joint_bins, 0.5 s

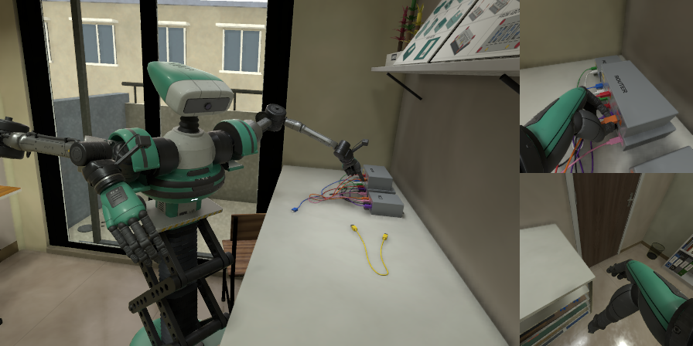R joints 63 117 -43 131 103 -47 53, 414 -337 215, 15 45 -88, 94 -34 -1, 96, tips 15 -12 123, 21 106 124, 4 106 125, -13 107 122, -28 104 102. L joints 54 116 -71 92 -126 59 -39, 285 804 97, 45 34 -83, 61 -79 0, 2, tips 15 -35 124, 16 -58 125, 7 -45 63, -10 -43 56, -22 -42 51. Torso joints 235. Base. Camera 1010 -662 568, -66 69 -29, 71 70 5

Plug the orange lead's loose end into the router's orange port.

127 127 129 128 127 127 129 255 128 128 128 128 128 128 128 128 128 128 128 128 128 128 128 126 115 136 117 127 141 131 0 128 128 128 128 128 128 128 128 128 128 128 128 128 128 128 128 128 128 128
